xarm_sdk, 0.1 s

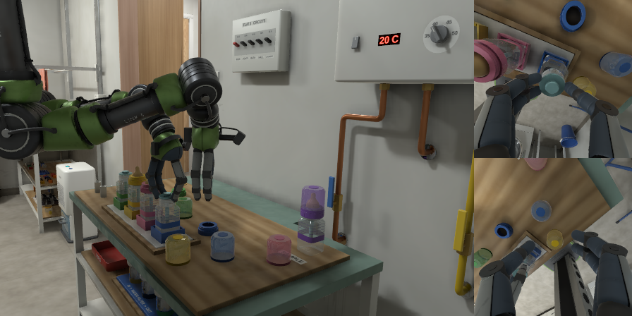R 421 -352 184, 0 0 -100, -64 -77 0, 57, tips 0 -37 145, 12 37 147, -12 37 147. L 399 -202 139, 0 -1 -100, 28 -96 1, 34, tips 0 26 145, 12 -25 146, -12 -25 146. Base. Camera 11 -1039 400, 57 80 -18, 81 -58 2
right.set_servo_cartesian([420.8, -351.8, 184.0, 179.9, -0.3, -40.1])
right.set_gripper_position(381)
right.move_thumb(0.0, -37.0, 145.1)
right.move_index(11.5, 36.7, 147.1)
right.move_middle(-11.5, 36.5, 146.8)
left.set_servo_cartesian([399.2, -202.5, 139.1, 179.3, 0.2, 16.1])
left.set_gripper_position(228)
left.move_thumb(0.0, 25.7, 145.3)
left.move_index(11.5, -25.4, 146.0)
left.move_middle(-11.5, -24.9, 146.1)
base.move(0.0, 0.0, 0.0)

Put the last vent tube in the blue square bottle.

right.set_gripper_position(380)
right.move_thumb(0.0, -37.0, 145.2)
right.move_index(11.5, 36.8, 147.2)
right.move_middle(-11.5, 36.7, 146.8)
left.set_servo_cartesian([399.0, -202.3, 139.0, 179.4, 0.2, 16.1])
left.set_gripper_position(209)
left.move_thumb(0.0, 25.2, 144.8)
left.move_index(11.5, -24.4, 146.0)
left.move_middle(-11.5, -24.4, 146.6)
